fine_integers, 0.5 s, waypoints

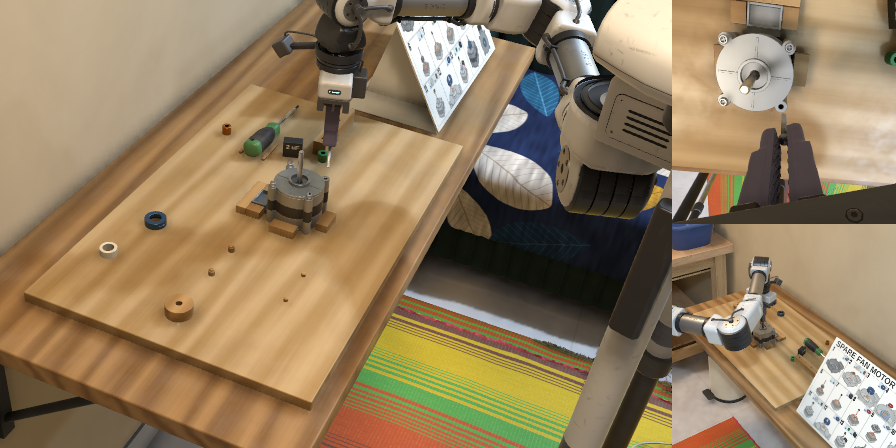R 651 29 164, 0 -1 -100, 57 -82 1, 8. Base. Camera -33 1008 898, 44 -66 -60, -79 -61 9
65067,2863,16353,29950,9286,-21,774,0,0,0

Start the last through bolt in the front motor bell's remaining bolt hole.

65064,3110,15221,29981,9238,-17,0,-55,-5,-1
